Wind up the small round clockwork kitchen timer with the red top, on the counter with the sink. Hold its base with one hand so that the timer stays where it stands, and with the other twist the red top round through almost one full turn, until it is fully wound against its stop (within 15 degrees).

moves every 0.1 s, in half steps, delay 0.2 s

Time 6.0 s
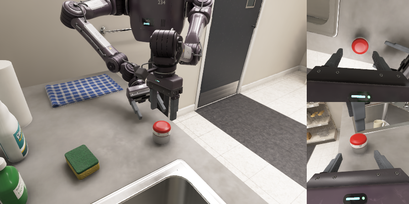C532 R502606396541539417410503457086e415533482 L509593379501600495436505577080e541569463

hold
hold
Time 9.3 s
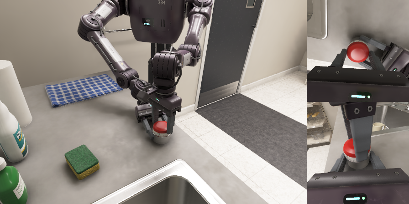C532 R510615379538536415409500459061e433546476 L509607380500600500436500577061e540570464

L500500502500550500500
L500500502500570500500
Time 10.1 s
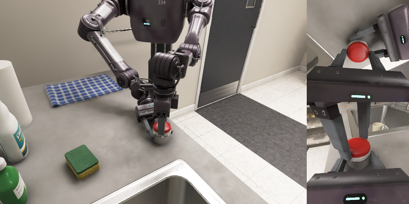C532 R510615379538536415409500460061e433546476 L509607380500600500526500597061e540570464

R498498502 L502500504502608500500
L502500504500608498500
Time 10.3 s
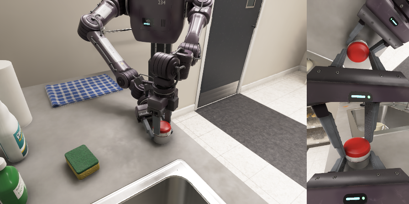C532 R510615379538536415409500459061e433546476 L509607380501600499563500578061e540569463

L502500504500608498500e510460475
L502500504502608498500
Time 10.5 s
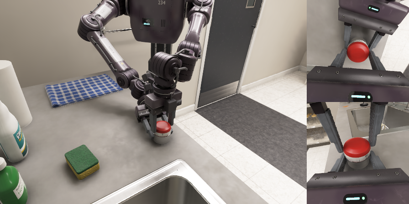C532 R510615379538536415409500459061e432546476 L509607380500600500589500546061e540566461

L502500504500606496500
L504500504500606496500
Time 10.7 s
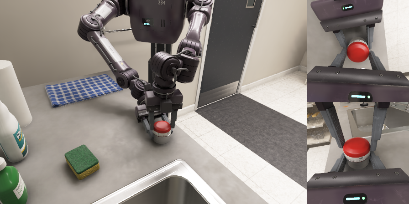C532 R510615379538536415409500459061e433546477 L509607380500600499600500506061e540563459

L504500504500608496500e518446471
L504500504500608498500
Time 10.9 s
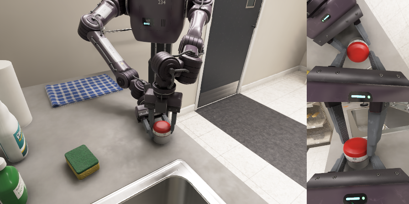C532 R510615379538536415409500459061e433546477 L509607380499600500594500466061e541559457

L504500504500606498500
L504500504498606498500
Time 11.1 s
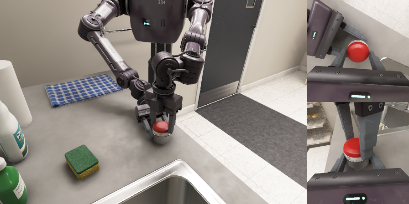C532 R510615379538535415409500459061e433546477 L509607380500600500572500431061e543554454

R500498504 L504500504498608498500
L504500502498608498500
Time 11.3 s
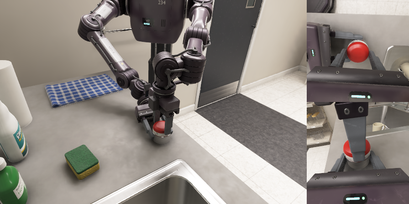C532 R510615379538536415409500459061e433546476 L509607380499600501539501408061e544549452

L504500502498606498500
L504500502498606498500e500500500
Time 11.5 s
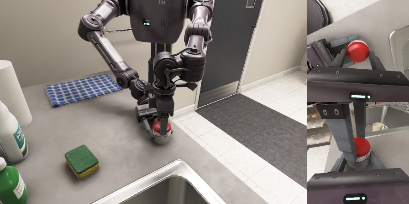C532 R510615379538535415409500459061e433546477 L509607380499600501498501400061e545546451

L504500502498608498500e500510502
L504500502498608498500
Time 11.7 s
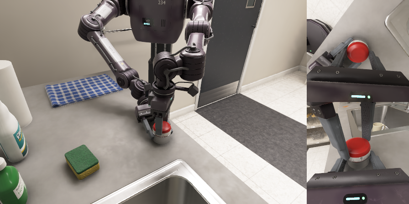C532 R510615379538536415409500459061e433546476 L509607380500600501459501409061e545543451

R500498504 L504500502498606500500e502502500
L504500502498606500500
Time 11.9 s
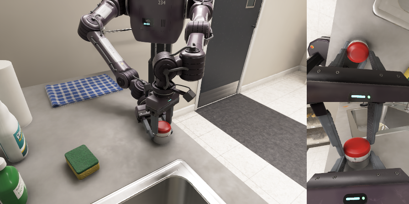C532 R510615378538536415409500460061e433546476 L509607380500600501425501434061e545544451

L502500502498608498500e498506502
L502500502498604498500
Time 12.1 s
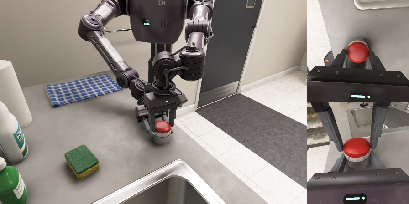C532 R510615378538536415409500459061e433546476 L509607380500600501405500469061e545544451

L504500504500590500500e502502500
L504500504500572500500e500510502
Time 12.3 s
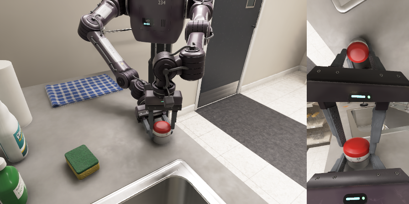C532 R510615378538536415409500460061e433546476 L509607380500600500400500510061e545544451

L502500504498554498500
L502500504498540498500
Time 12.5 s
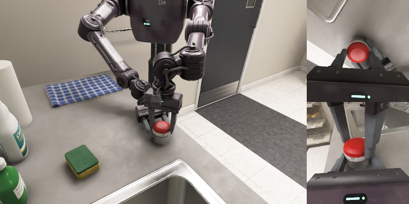C532 R510615378538536415409500460061e433546476 L509607380500600500410500544061e545544451

L502500504500528500500
L502500504500516500500
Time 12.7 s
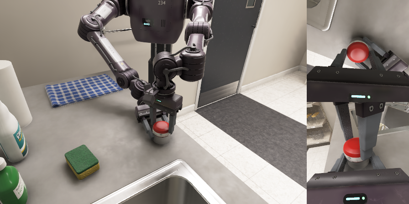C532 R510615378538536414409500460061e432546476 L509607380500600500422500562061e545545451

L502500504498508500500
hold
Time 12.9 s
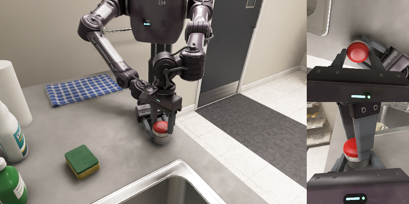C532 R510615378538536415409500460061e433546476 L509607380500600500430500571061e545544451

hold
R499498506500498500525 L504498504500500498520
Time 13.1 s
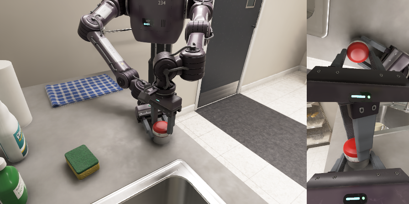C532 R510615378537536414408500460061e433546476 L509607380500600500432500573061e545544451

hold
hold
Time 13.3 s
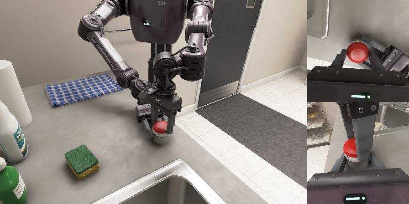C532 R510615378537536414408500460061e433546476 L509607380499600500432500573061e545544451

hold
hold
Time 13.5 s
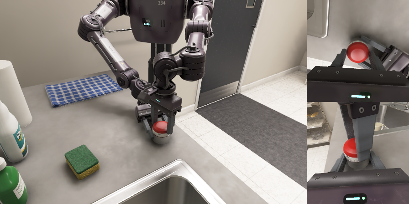C532 R510615378537536414408500460066e433546476 L509607380500600501432500574061e545543451

hold
R500496504
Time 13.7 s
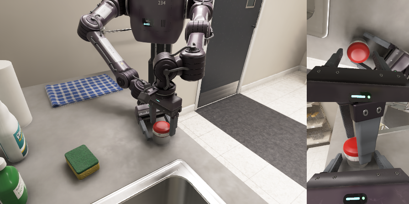C532 R510615379537536414408500460086e432546477 L509608380500600500432500574081e545544451

R495494514 L499484506
R487490529 L499468506e498494500
R480482546 L499448506e496490500
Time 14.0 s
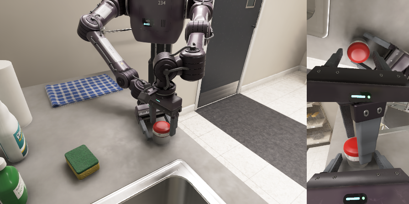C532 R510615379538536415409500460086e432546477 L509608380500600500432500573081e545544451

R475474560 L499436506
R470466566 L498424504
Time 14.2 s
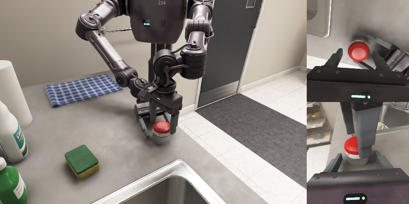C532 R508614381538536415409500460086e429544477 L509604379500600500432500573081e545543450

R470464566 L498422502e495452494
R475464558e458468517 L498432502e496466498
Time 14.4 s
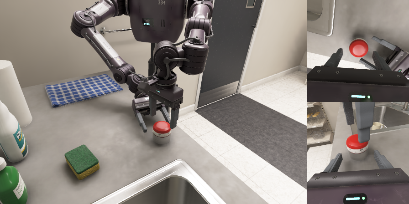C532 R506611388538536415409500460086e424541479 L509598379500600500432500573081e544540450

R482470547 L498446502e496478500
R489478531 L500462500e498482500
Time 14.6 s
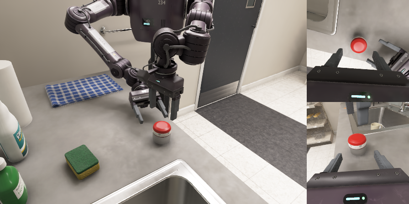C532 R502608395538536415409500460086e417538481 L509589379500600500432500573081e544533449

R492488519 L502476502e500490502
R497492510
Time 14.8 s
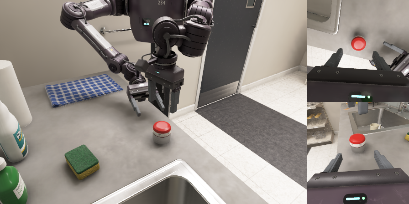C532 R500604400538536415409500460086e413534483 L508583378500600500432500574081e544530449

L501496506
hold
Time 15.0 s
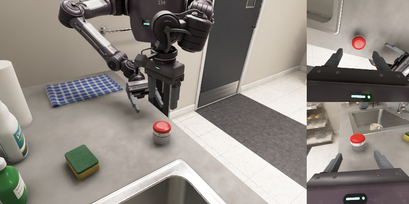C532 R499603403538536415409500459086e412533484 L508580378500600500432500574081e544528449

hold
R500498502
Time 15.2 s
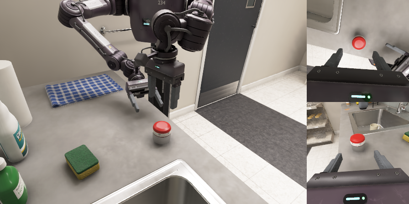C532 R499602403538536415409500460086e411533484 L508580377500600500432500573081e544528449

hold
L503498510
L503498512
hold
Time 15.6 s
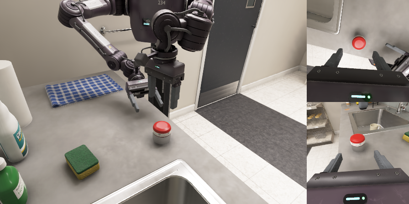C532 R499602403538536415409500460086e411533484 L508580378500600500432500573081e544528449

hold
L501498506
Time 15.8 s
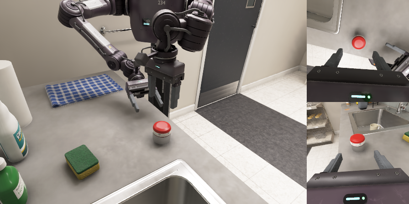C532 R499602403538536415409500460086e411533484 L508580378500600500432500574081e544528449

hold
hold
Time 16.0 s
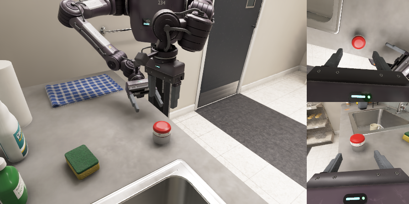C532 R499602403538536415409500460086e411533484 L508580378500600500432500573081e544528449

hold
hold
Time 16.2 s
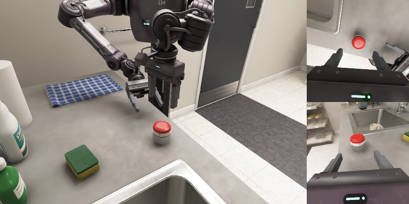C532 R499602403538536415409500460086e411533484 L508580378500600500432500573081e544528449

hold
hold
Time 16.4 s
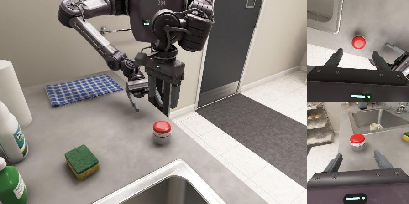C532 R499602403538536415409500460086e411533484 L508580378500600500432500573081e544528449

hold
hold
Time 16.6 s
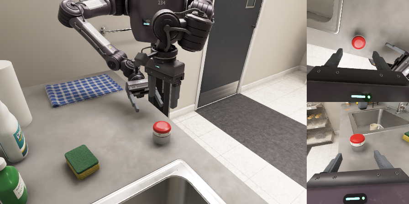C532 R499602403538536415409500460086e411533484 L508580378500600500432500573081e544528449

hold
hold
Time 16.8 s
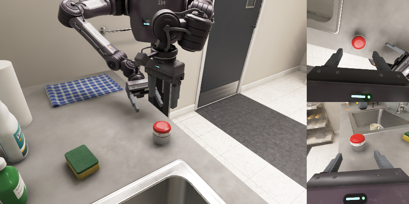C532 R499602403538536415409500460086e411533484 L508580378500600500432500573081e544528449

done
